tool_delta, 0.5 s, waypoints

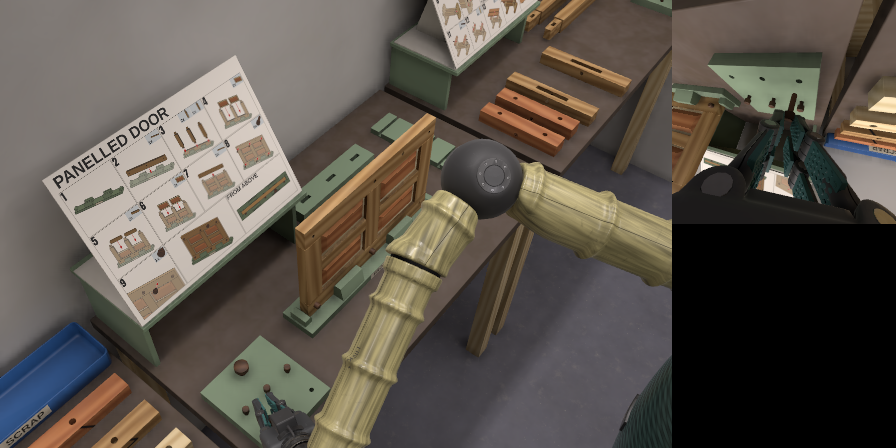R -112 1087 533, -39 57 72, -88 0 -48, 12. Camera 1187, 0 75 66, 100 0 0

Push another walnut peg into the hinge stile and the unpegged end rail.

R475411518509507549488
